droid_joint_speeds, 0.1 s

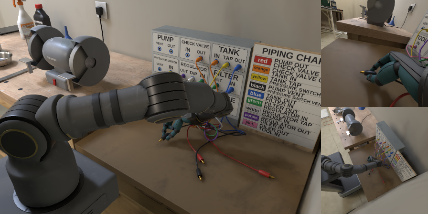R joints 54 74 50 73 -6 76 -74, 450 -49 27, -48 26 -84, 38 92 7, 2, tips 13 28 104, 15 49 105, 6 38 53. Torso joints 543. Base. Camera -119 -444 550, 69 51 -51, 59 -81 -1

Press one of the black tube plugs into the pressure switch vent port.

[0.40, -0.42, 0.09, 1.08, 0.36, -0.98, 0.49, 1.00, 0.000, 0.000, 0.000, 0.000, 0.000, 0.000, 0.000, 0.000, 0.000, 0.000, 0.000, 0.000, 0.00]
